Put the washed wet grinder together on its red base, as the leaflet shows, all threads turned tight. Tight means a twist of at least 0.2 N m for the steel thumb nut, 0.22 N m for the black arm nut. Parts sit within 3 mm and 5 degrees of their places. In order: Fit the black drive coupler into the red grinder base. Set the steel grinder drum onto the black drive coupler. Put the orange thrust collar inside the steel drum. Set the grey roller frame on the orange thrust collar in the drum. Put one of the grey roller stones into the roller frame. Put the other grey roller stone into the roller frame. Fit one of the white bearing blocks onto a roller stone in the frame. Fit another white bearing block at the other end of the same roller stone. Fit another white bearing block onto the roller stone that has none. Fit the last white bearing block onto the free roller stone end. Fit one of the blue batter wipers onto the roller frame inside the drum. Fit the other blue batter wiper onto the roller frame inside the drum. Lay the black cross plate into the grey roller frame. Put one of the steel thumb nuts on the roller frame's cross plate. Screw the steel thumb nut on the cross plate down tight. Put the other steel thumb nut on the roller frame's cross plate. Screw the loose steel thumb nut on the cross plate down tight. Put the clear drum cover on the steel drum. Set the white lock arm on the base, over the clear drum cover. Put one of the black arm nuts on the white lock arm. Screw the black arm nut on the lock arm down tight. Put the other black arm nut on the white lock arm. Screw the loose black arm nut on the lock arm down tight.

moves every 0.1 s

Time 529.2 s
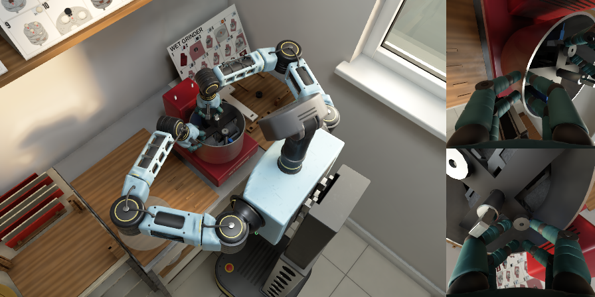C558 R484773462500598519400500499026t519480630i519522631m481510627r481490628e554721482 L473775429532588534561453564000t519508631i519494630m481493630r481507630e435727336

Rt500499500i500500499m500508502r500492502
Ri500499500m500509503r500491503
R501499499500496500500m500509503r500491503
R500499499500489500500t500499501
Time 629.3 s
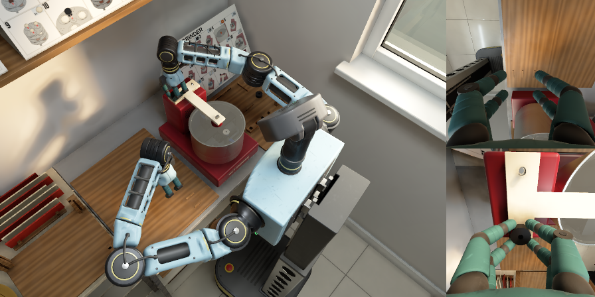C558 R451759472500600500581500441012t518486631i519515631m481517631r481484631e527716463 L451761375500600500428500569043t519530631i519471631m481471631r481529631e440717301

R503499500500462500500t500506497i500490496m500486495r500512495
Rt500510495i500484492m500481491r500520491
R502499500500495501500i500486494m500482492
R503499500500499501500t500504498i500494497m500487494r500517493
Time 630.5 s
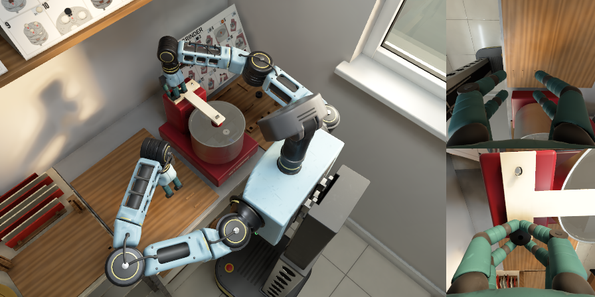C558 R451759472500600500570500429000t519493628i519504627m481512630r481486630e527716463 L451761375500600500428500569043t519530631i519471631m481471631r481529631e440717301

R503498500500568500500t499517489i500477484m500463473r500537473
R503498501500568500500i500475481m500464475r500536474
R503498500500568500500i500480484
R502498501500568500500r500535475e498496496
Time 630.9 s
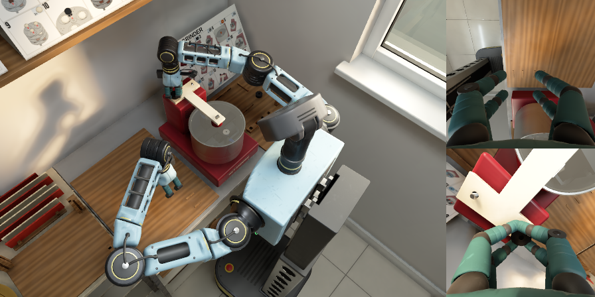C558 R451759471500600500488500401000t519493627i519500624m481513630r481488630e527716463 L451761375500600500428500569043t519530631i519471631m481471631r481529631e440717301

R502498501500568500500i500480485
R502498502500568500500
R502498502500568500500
R502498502500568500500
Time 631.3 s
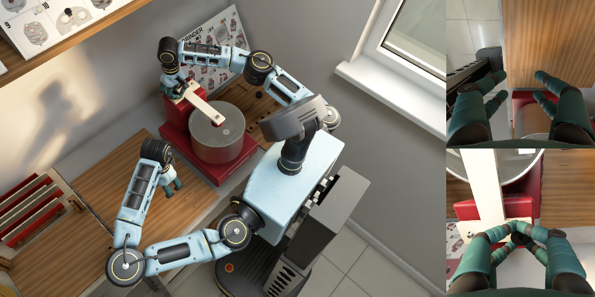C558 R451759471500600500420500440000t519493627i519500624m481513630r481488630e527715463 L451761375500600500428500569043t519530631i519471631m481471631r481529631e440717301

R502498503500569500500
R503498503500569500500e497496497
R503498503500568500500
R503498504500568500500
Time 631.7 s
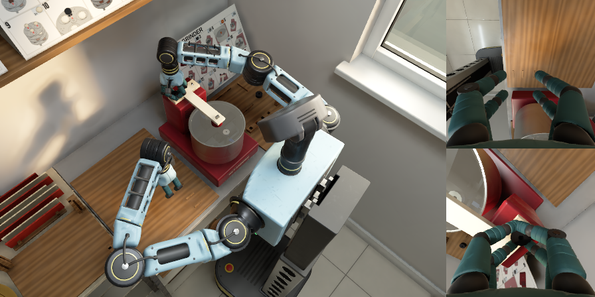C558 R451759471500600500400500506000t519493627i519499624m481512630r481488630e527715463 L451761375500600500428500569043t519530631i519471631m481471631r481529631e440717301

R504498504500568500500
R504498504500568501500
R505498504500568501500e500498500
R505498503500569501500e500496499
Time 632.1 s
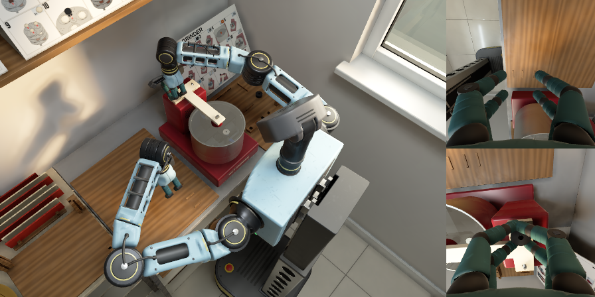C558 R450759471500600500434500576000t519492627i519499624m481512630r481488630e527715463 L451761375500600500428500569043t519530631i519471631m481471631r481529631e440717301

R505498503499565500500e499497497
R505497503499546500500
R506497502500524500500
hold
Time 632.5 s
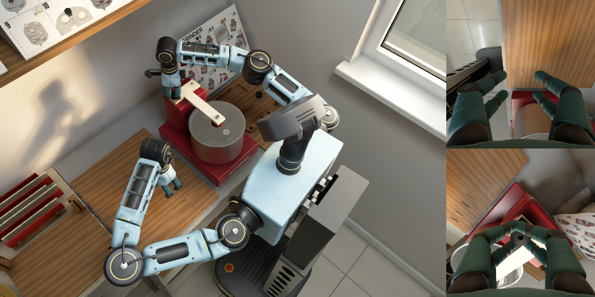C558 R450759471501600500498500600000t519492627i519499623m481512630r481488630e527714463 L451761375500600500428500569043t519530631i519471631m481471631r481529631e440716301

R506498502500502501500
Ri500482486
hold
hold
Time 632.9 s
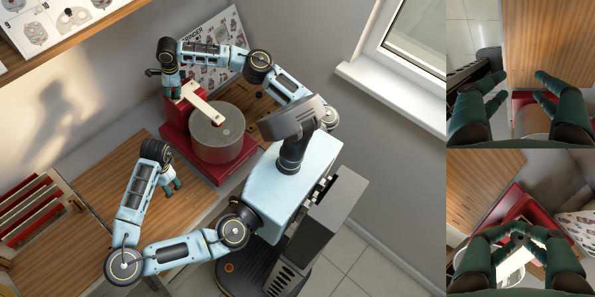C558 R450759471500600500500500600000t519492627i519498623m481512630r481488630e527714463 L451761375500600500428500569043t519530631i519471631m481471631r481529631e440716301

R506497502500522500500
R506497502500543500500
R506497502500560500500
R506498501500561500500e500497497
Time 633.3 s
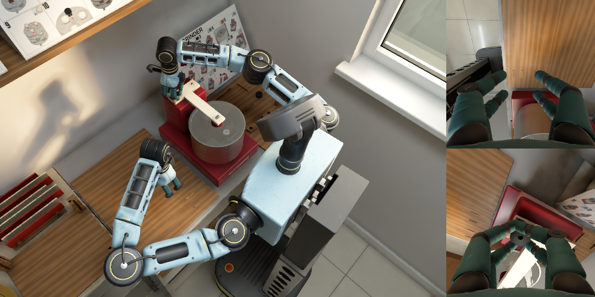C558 R450759471500600500538500593000t519491628i519498623m481512630r481488630e527714463 L451761375500600500428500569043t519530631i519471631m481471631r481529631e440716301

R506498501500545500500t500519489
Ri500482487
hold
Rt499519489
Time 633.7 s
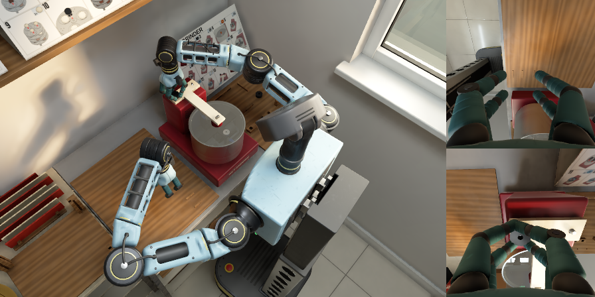C558 R450759472501600499570500571000t519491628i519498623m481512629r481488630e527713463 L451761376500600500428500569043t519530631i519471631m481471631r481529631e440717301

hold
hold
R505497500501515501500
R505497500501529501500
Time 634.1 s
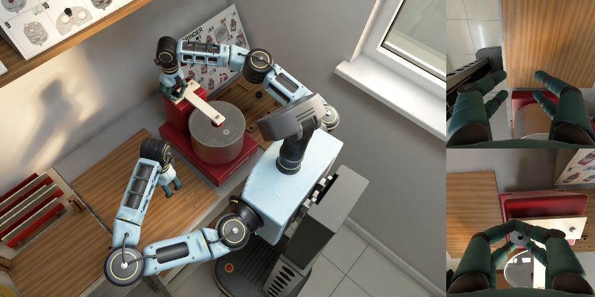C558 R450759472500600500576500565000t519490628i519498623m481512629r481488630e527713463 L451761376500600500428500569043t519530631i519471631m481471631r481529631e440717301

R505497500500540501500
R505497500500541500500
R505497500500530500500
hold
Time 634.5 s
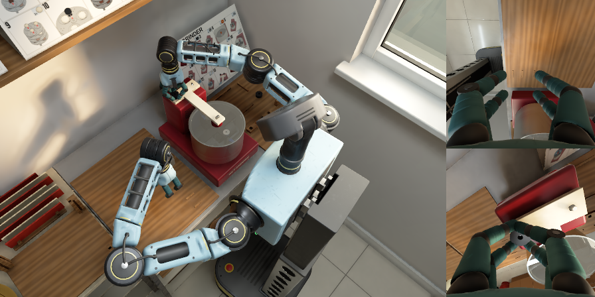C558 R451759472500600500596500529000t519490628i519497622m481512630r481488630e527713463 L451761376500600500428500569043t519530631i519471631m481471631r481529631e440717301

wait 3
Ri500484488m500465476r500535476
Rt500514493i500492495m500474484r500526484
Rt500499499i500510504m500493496r500507496
Rt500489502i500524508m500509501r500491501
Rt499489502i500527509m500511501r500489501
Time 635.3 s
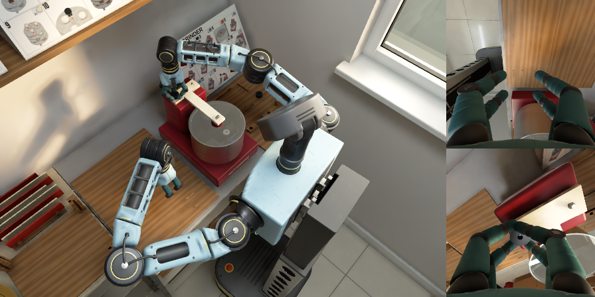C558 R451759472500600500596500526000t519487629i519499623m481514630r481485630e527713463 L451761376500600500428500569043t519530631i519471631m481471631r481529631e440717301

Rt499490503i500531510m500511502r500489502
Rt500496501i500530507m500506501r500493501
Ri500509502m500502501r500498501
Ri500498500r500501500
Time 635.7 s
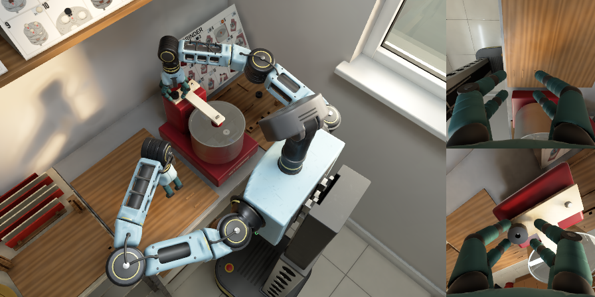C558 R452759472500600500597500526035t519478631i519530632m481523631r481475632e527713463 L451761376500600500428500569043t519530631i519471631m481471631r481529631e440717301

Ri500493499m500499500
hold
hold
hold
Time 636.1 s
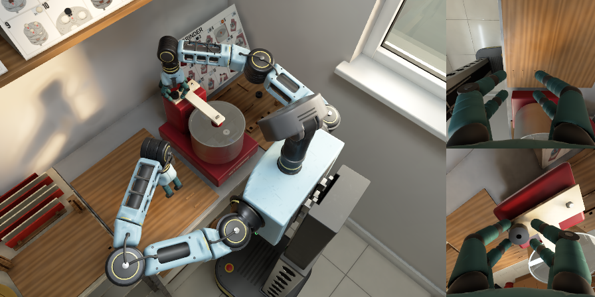C558 R451759472500600500596500526029t519478631i519523631m481523631r481477631e527713463 L451761376500600500428500569043t519530631i519471631m481471631r481529631e440717301

R502486500
R504474501500498500500
R513470507500490500500
R525476513500479500500e520487515
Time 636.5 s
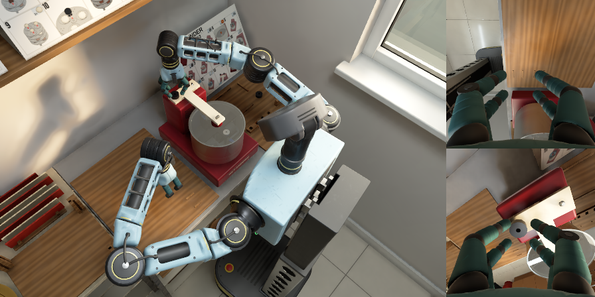C558 R452754472500600500596500528029t519478631i519523631m481523631r481477631e528710462 L451761376500600500428500569043t519530631i519471631m481471631r481529631e440717301

R537485521500468500500
R544493525500462500500
R547498527500459500500
R547500527500458500500
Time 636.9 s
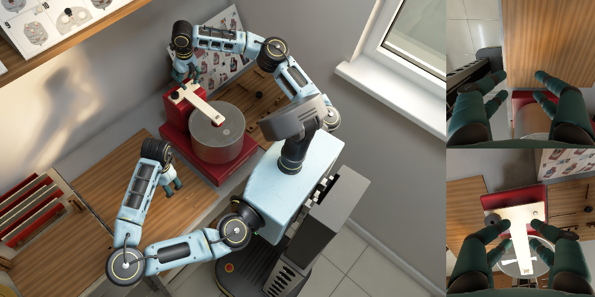C558 R465749480499600501576500565029t519478631i519523631m481523631r481477631e541708472 L451761376500600500428500569043t519530631i519471631m481471631r481529631e440717301

R547500527500458499500
R547501527499458499500e541504520
R547506527499458499500
R547512527500458499500
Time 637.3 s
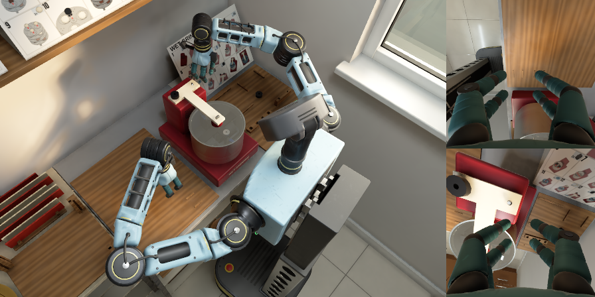C558 R480749489499600500536500593029t519478631i519523631m481523631r481477631e556710480 L451761376500600500428500569043t519530631i519471631m481471631r481529631e440717301

R546521526500459499500
R546530526500459499500
R546539526500459499500
R546545526500459499500
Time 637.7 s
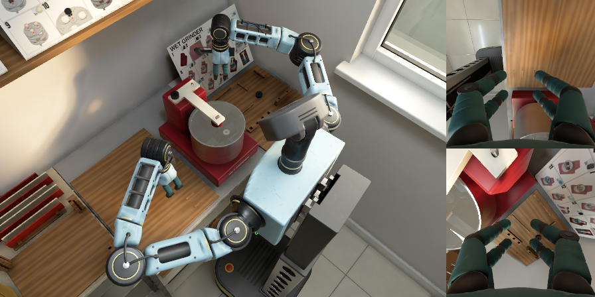C558 R494756497499600500494500600029t519478631i519523631m481523631r481477631e571716485 L451761376500600500428500569043t519530631i519471631m481471631r481529631e440717301

R546548526500458499500
R545548526500458500500e537517501
R545548526500458500500
R545548525500459500500
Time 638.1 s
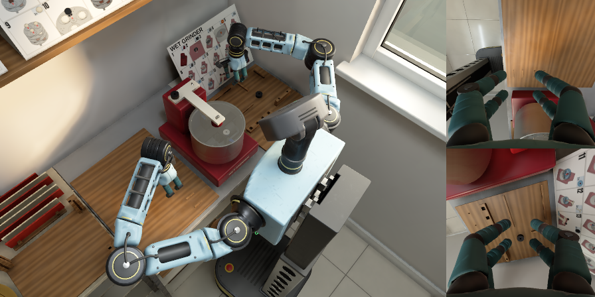C558 R511775508500600500442500582029t519478631i519523631m481523631r481477631e585722486 L451761376500600500428500569043t519530631i519471631m481471631r481529631e440717301

R546548525500459500500
R546549525500458499500
R546548526501458500500
R545548526501458500500
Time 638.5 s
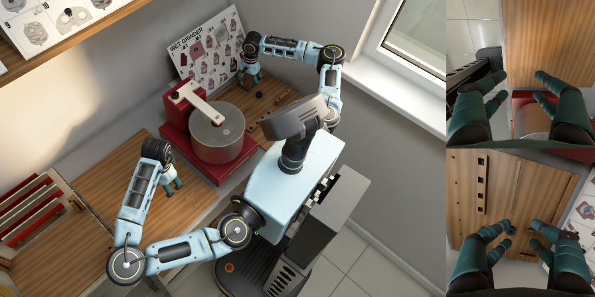C558 R526792517500600499410500544029t519478631i519523631m481523631r481477631e595728484 L451760376500600500428500569043t519530631i519471631m481471631r481529631e440717301

R543546525501460500500
R539544522501464500500
R528539515500475500500
R516533508501485500500
